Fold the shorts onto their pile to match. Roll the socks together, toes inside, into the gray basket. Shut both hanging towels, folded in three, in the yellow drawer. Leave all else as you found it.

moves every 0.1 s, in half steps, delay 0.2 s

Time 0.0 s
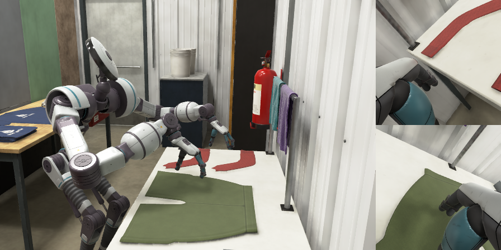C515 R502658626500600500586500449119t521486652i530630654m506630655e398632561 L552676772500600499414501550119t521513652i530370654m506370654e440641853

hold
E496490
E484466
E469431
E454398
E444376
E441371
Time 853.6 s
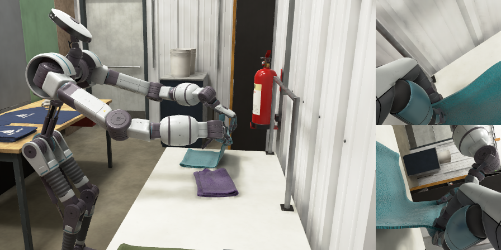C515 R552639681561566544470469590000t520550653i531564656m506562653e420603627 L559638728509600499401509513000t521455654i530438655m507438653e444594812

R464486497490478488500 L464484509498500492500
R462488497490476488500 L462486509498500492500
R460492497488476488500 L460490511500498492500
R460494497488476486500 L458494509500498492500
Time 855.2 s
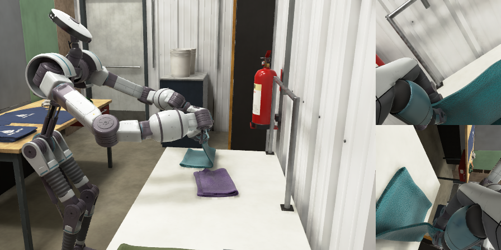C515 R521637684553557563418515555000t519551653i531564655m506563653e409605610 L527636733539592494409539512000t521455654i530438655m507438653e426606840

R464524497488478486500 L462526509500500484500
R462530497488478486500 L462530509498500484500
R464530497486478486500 L464532509498500486500
R466532497488478488500 L466532509498500486500
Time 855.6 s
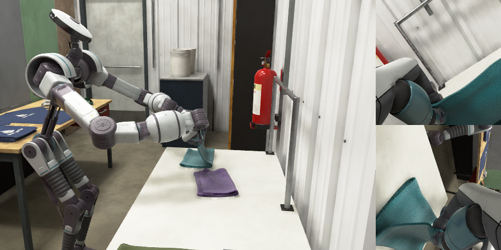C515 R513642685549556567413527541000t519551653i531564655m506563653e406606608 L519641734548588494413548511000t521455654i530438655m507438653e420610845

R470532497488480488500 L470534507500498486500
R474532498490480488500 L470536507500498486500
R474530498490480486500 L474532506498498488500e470522509
R476530496490482488500 L476532508498500488500e472518510
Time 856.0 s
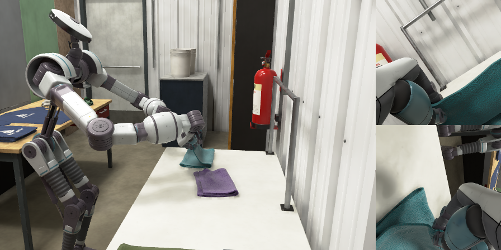C515 R507648686544557570411538525000t519551653i531564655m506563653e404608606 L513647734556583493418556511000t521455654i530438655m507438653e412617848

R478528496488482488500 L478530508498500488500e474520508
R478530498488484490500 L476534506500500488500e474524506
R480528498488484490500 L482530506500498490500m500510495e476522504
R482526498490484492500 L484530506498498490500e476520502
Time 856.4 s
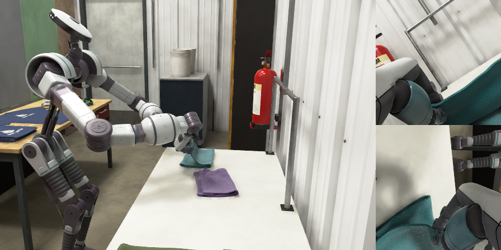C515 R502653686540557572412547511000t519551652i531563655m506563653e402608604 L508653735562578491423563510000t521455654i530438655m507437653e407621849

R486524498490486492500 L486528506498498490500
R486526498490486492500 L484530506500500490500
R488524498490488492500 L486526506500500492500
R490522498490488492500 L488524504498500494500
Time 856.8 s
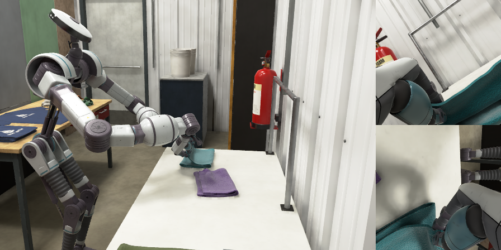C515 R499659687536560572415552499000t518551652i531563655m506563653e401609604 L505658736567573491427568509000t521455654i530438655m506438654e402625849

R494514498 L494516502
R496506496 L498508502
L500500502500500498500
hold
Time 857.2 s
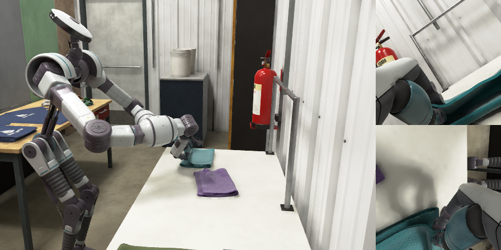C515 R497662687534561572417556491000t518551652i531563655m506563653e400609604 L503662736570571490429570509000t521455654i530438655m506438654e399628850

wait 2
Rt507529487i498479490m501493496 Lt505467486i498521490m500507496
Rt505512495i499495497m500502499 Lt503483493i500502498m500498498
Rt504492500i499507498m500513501 Lt501502499i499489500m500487501
Rt504484501i500510498m500516501 L502500502t500509500i499484500m500485501
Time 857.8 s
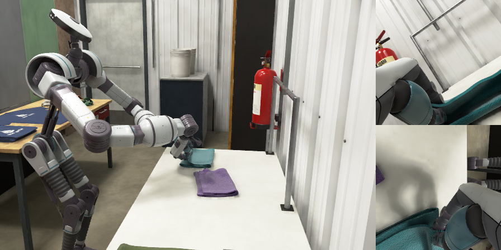C515 R497662687534561571417556491000t518551652i530563655m506563653e400609603 L503662736570571490430571509000t521455654i531438655m506438654e399628850

Rt504483501i499516499m500514501 Lt500513501i499486499m500486502
Ri500514501m500506501 Lt500509500m500494500
Rt500497500i500506501 Lt500503500i500498500
Rm500499500
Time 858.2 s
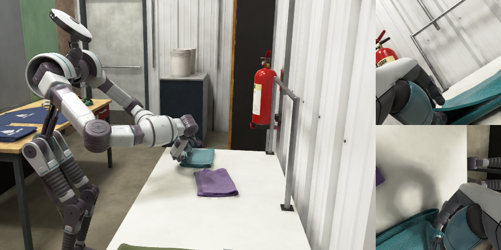C515 R497662686534562571417556491019t521538653i530575653m506579654e400609603 L503662736570571491430571509018t521461653i530422655m506422654e398628850

Rt500502501 Lt500499500
Li500501500
Rt500501500
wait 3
L498500500
R498500496 L496500502
R496500490 L490500504
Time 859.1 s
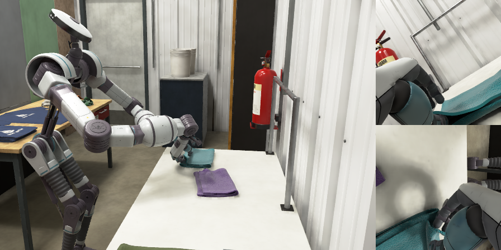C515 R497662686534562571417556491025t522536653i530581654m506581655e400609603 L503662736570571491430571509022t521463653i530421655m506420654e398628850

R492498482 L484500506
R490498478502500502500 L476500506500498502500
R488498474 L472502508e492494512
R486498472502502502500 L470502507502500502500
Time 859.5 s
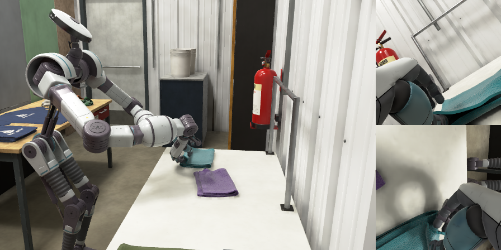C515 R496662685534562571417556491025t522536653i530581654m506581655e399609602 L501662737570571490430571509022t521463653i530421655m506420654e397628851

R485496470 L470500509502500502500
R485498468500502502500 L468502507
R485496470500502504500 L470502509500500502500
R486496472502502504500 L474500510500500502500
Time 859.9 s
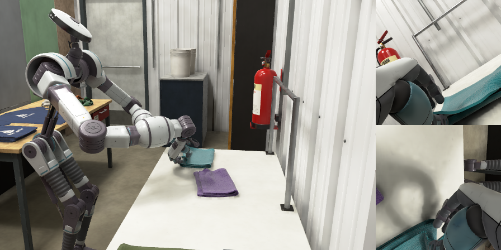C515 R494662679534561571417555493025t522536653i530581654m506581655e396608598 L495663738569572491429570509022t521463653i530421655m506420654e395627853

R486496474502502504500 L476500510500500504500
R486492476502504504500 L480496510500500504500
R486488478502508506500 L482492512502500504500
R486484478504510508500 L484486514502500504500e500482518
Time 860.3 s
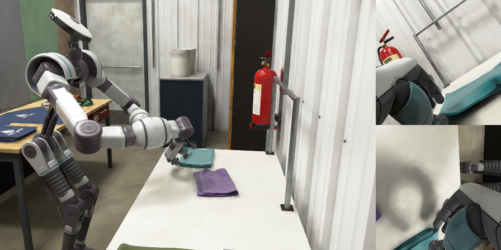C515 R491661673534562571415553494025t522536653i530581654m506581655e392607594 L489663740568573491428568509022t521463653i530421655m506420654e392627856

R484482482506512508500 L484482512500500504500
R484478482506516510500 L488476514500500506500
R484474480506520512500 L486472516500500506500
R484468480508522514500 L488466518502500506500
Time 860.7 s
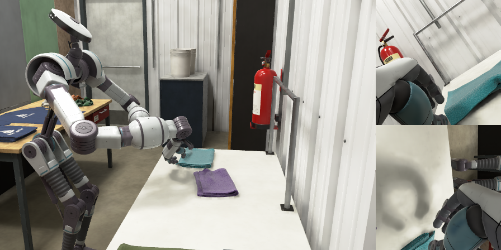C515 R488658669535562570413549501025t522536653i530581654m506581655e389606591 L486660743566575492426567510022t521463653i530421655m506420654e391624860

R482466482510522514500 L488464518502500506500
R482462484510524514500 L490458520502500508500e506466524
R482462484510526516500 L490458520500500508500e506462524
R482460482512528516500 L492454520500500508500
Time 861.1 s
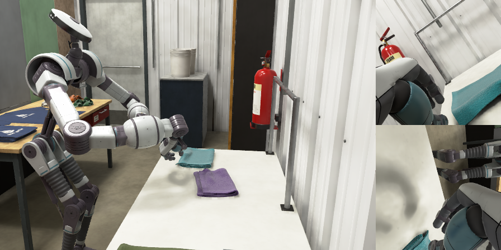C515 R485652665540562568410540517025t522536653i530581654m506581655e383605586 L483654746563577492423563510022t521463653i530421655m506420654e391619864

R482458484512530516500 L492454520502500508500
R484468486510524514500 L494462518502500508500
R492482494
hold
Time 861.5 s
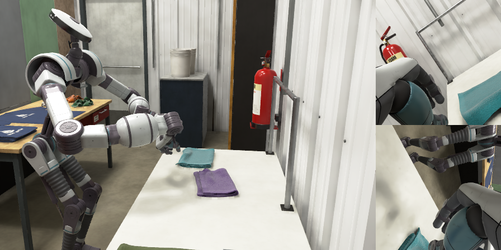C515 R481644661546562563412528537025t522536653i530581654m506581655e377603581 L481645751558581492420559510022t521463653i530421655m506420654e392612869

hold
hold
B499499500
B492495500
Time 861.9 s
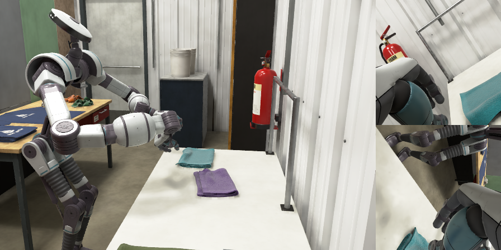C515 R480642660548562563413524542025t522536653i530581654m506581655e375603580 L481643752557582493419557511022t521463653i530421655m506420654e392610870

B481489500
B472484501
B472484501
B482490500
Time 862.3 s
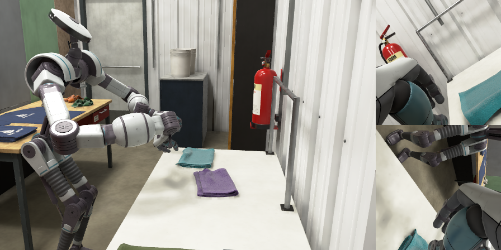C515 R478642659547562563412524542025t522536653i530581654m506581655e372603578 L478644751556582492418557510022t521463653i530421655m506420654e388610868

hold
L514510506
R514508506500500502500 B501501501
B499499501
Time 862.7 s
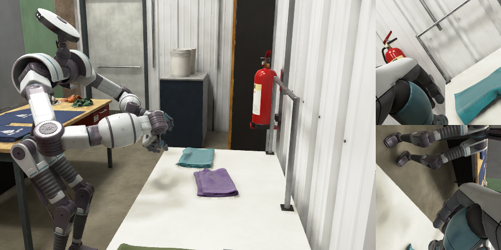C515 R467640655548561563413525542025t522536653i530581654m506581655e363603575 L467641746557582493419558511022t521463653i530421655m506420654e380610865

B496498500
B494497499
B494497499
B494496500
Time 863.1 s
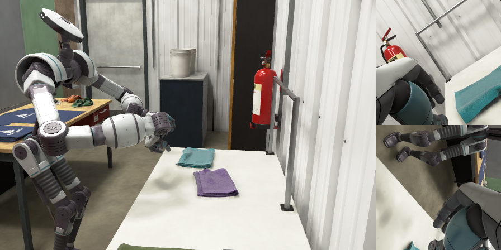C515 R469641656547562563413524542025t522536653i530581654m506581655e363603575 L469643747557582493419557510022t521463653i530421655m506420654e379610865

B494496501
B493496501
B492495500
B491495500
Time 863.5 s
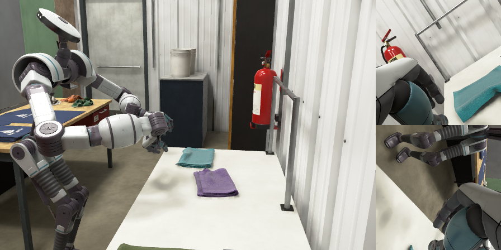C515 R466642655547562563413524542025t522536653i530581654m506581655e360603574 L466643746557582493419557510022t521463653i530421655m506420654e377610864

B491495500
B491495500
B490495500
B490494500
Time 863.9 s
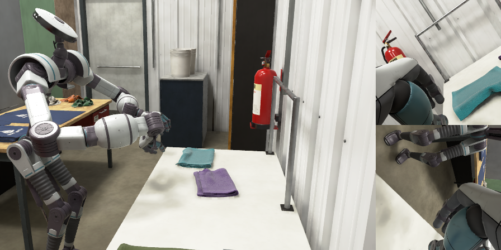C515 R462641653547562563413524542025t522536653i530581654m506581655e357603572 L462643744557582493419557510022t521463653i530421655m506420654e373610862

B490494500
B490494500
B490494500
B490494500
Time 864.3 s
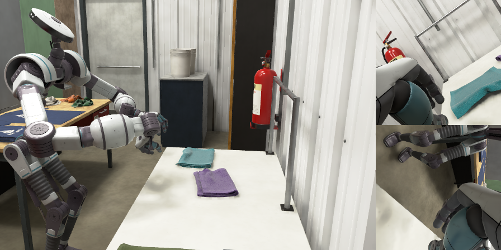C515 R458641651547562563413524542025t522536653i530581654m506581655e353603570 L458643743557582493419557510022t521463653i530421655m506420654e369610861

B490495500
B490495501
B491495501
B491495500
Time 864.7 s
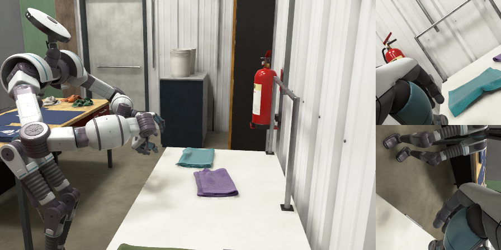C515 R454642649547562563413524542025t522536653i530581654m506581655e348603569 L454643741557582493419557510022t521463653i530421655m506420654e364610859

B492495500
B492495500
B492495500
B493496500
